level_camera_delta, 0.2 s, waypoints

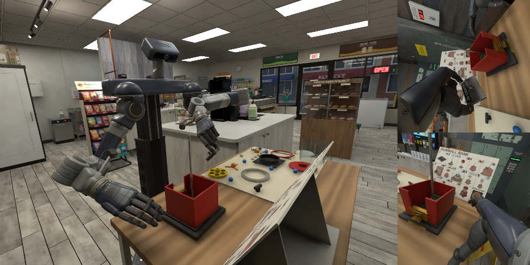R -170 339 467, 46 85 25, 78 -26 -57, 96, tips 15 -33 110, 21 126 110, 4 127 112, -12 127 108, -30 122 87. L 54 228 684, 54 80 -26, 26 14 96, 40, tips 14 -9 124, 13 -84 125, 6 -45 63, -10 -43 56, -22 -42 51. Base. Camera 1314, -1 22 98, 100 4 0

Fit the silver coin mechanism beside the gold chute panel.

R500500500t499499499i500500500m500500500r500500500l500501500 L458494469495511490485t501462491i506539490m500500500r500500500l500500500 B500500500
